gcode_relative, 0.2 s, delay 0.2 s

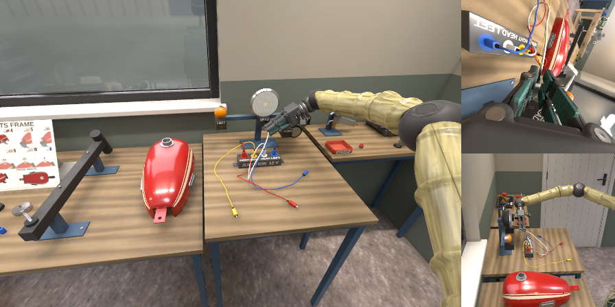R 962 -158 157, -17 83 -53, -7 53 85, 13. Camera 139 1 592, 82 2 -57, 2 -100 0

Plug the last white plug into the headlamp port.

G91 G1 X3.5 Y1.5 Z0.6 A0.0 B0.0 C0.0 S0.0
